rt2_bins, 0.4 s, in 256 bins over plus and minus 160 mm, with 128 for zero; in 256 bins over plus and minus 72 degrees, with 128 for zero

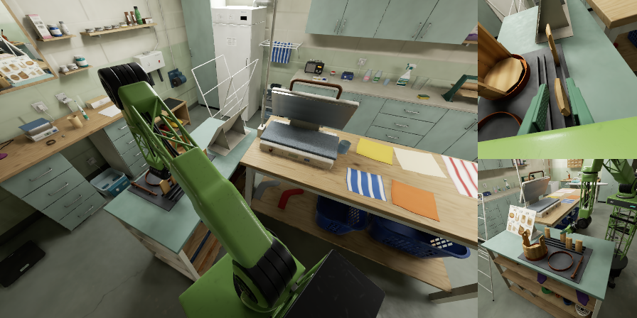R 814 -135 131, 31 -74 -59, -92 -39 0, 32. Base. Camera 2 141 952, 54 -47 -70, -66 -75 0

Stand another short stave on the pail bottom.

0 128 128 124 128 128 128 235 128 128 128
